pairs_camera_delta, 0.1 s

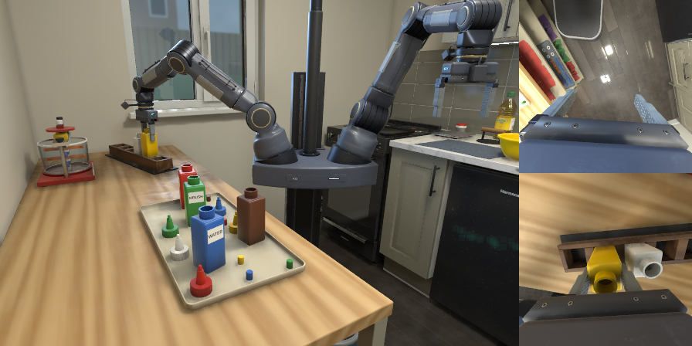R -487 -156 1393, 0 96 30, -73 -20 65, 52. L 513 -153 805, 0 96 30, 100 0 0, 110. Base. Camera 395, 0 -96 -29

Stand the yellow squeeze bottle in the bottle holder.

R: position x=+0 y=+23 z=+7 rotation rx=+0.0 ry=+0.0 rz=+0.1 grip=-5 | base forward=+0 left=+0 turn_left=+0.0
